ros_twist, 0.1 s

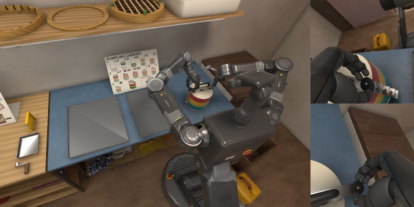R 435 -210 202, 0 0 -100, 75 -66 0, 23, tips 15 27 125, 24 64 126, 6 65 125, -10 43 56, -22 42 51. L 434 -11 203, 0 0 -100, 79 62 0, 23, tips 14 -27 124, 24 -65 125, 6 -65 125, -10 -43 56, -22 -42 51. Base. Camera -223 500 985, 58 -22 -78, -30 -95 5

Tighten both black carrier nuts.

right_twist: {linear: {x: 0.003, y: 0.006, z: 0.009}, angular: {x: 0.01, y: 0.00, z: 1.95}}
right_gripper: {position: 0.031}
right_thumb: {thumb_x: 0.000, thumb_y: -0.031, thumb_z: 0.000}
right_index: {index_x: 0.007, index_y: 0.044, index_z: -0.001}
right_middle: {middle_x: 0.000, middle_y: 0.024, middle_z: 0.001}
right_ring: {ring_x: 0.005, ring_y: -0.006, ring_z: 0.024}
right_little: {little_x: -0.004, little_y: -0.009, little_z: 0.021}
left_twist: {linear: {x: 0.004, y: 0.001, z: -0.008}, angular: {x: 0.02, y: 0.03, z: 1.97}}
left_gripper: {position: 0.028}
left_thumb: {thumb_x: -0.007, thumb_y: 0.013, thumb_z: -0.001}
left_index: {index_x: 0.000, index_y: 0.000, index_z: 0.000}
left_middle: {middle_x: -0.002, middle_y: -0.017, middle_z: 0.000}
left_ring: {ring_x: 0.000, ring_y: 0.000, ring_z: 0.000}
left_little: {little_x: 0.000, little_y: 0.000, little_z: 0.000}
cmd_vel: {linear: {x: 0.000, y: 0.000}, angular: {z: 0.00}}
